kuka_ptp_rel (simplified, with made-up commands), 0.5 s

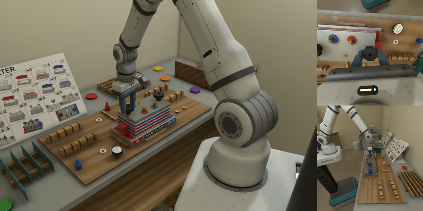R joints 29 35 112 0 33 166, 494 -239 153, 0 0 -100, 26 97 0, 44. Torso joints 589. Base. Camera 55 580 703, 31 -81 -50, -93 -36 1

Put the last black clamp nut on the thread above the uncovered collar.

PTP_REL {A1 0.04, A2 -0.19, A3 0.34, A4 -0.07, A5 -0.21, A6 -8.13}
GRIP(54.7)
